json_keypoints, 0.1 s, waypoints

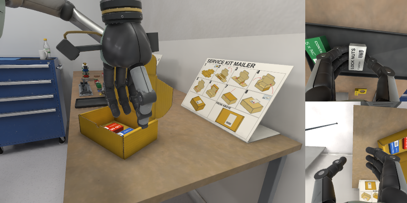R 371 -344 198, 11 1 -99, -5 100 0, 49, tips 0 -34 145, 23 32 146, 0 33 147, -23 33 147. L 510 326 22, 0 -1 -100, -99 10 0, 35, tips 0 28 145, 23 -25 147, 0 -25 147, -23 -25 147. Base. Camera 264 -607 310, 46 83 -31, 88 -47 3
{"right": {"points": [357.4, -344.2, 317.8, 372.2, -377.9, 198.5, 368.8, -309.2, 198.5], "thumb": [0.0, -34.0, 144.7], "index": [23.0, 32.2, 146.1], "middle": [0.0, 32.5, 147.0], "ring": [-23.0, 32.9, 147.0]}, "left": {"points": [509.9, 326.8, 142.0, 482.1, 328.8, 22.1, 537.0, 323.0, 22.0], "thumb": [0.0, 28.2, 145.4], "index": [23.0, -24.9, 146.7], "middle": [0.0, -24.6, 146.5], "ring": [-23.0, -24.9, 146.7]}, "base": [0.0, 0.0, 0.000]}

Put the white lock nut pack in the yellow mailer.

{"right": {"points": [356.5, -344.3, 318.0, 372.0, -377.4, 198.6, 368.6, -308.8, 198.9], "thumb": [0.0, -33.9, 144.7], "index": [23.0, 31.7, 145.8], "middle": [0.0, 32.4, 147.0], "ring": [-23.0, 32.8, 147.0]}, "left": {"points": [509.8, 327.1, 141.5, 490.5, 327.9, 21.6, 527.7, 324.1, 21.4], "thumb": [0.0, 1.7, 134.3], "index": [23.0, -12.5, 142.7], "middle": [0.0, -11.3, 142.6], "ring": [-23.0, -12.0, 142.7]}, "base": [0.2, 0.1, 0.000]}
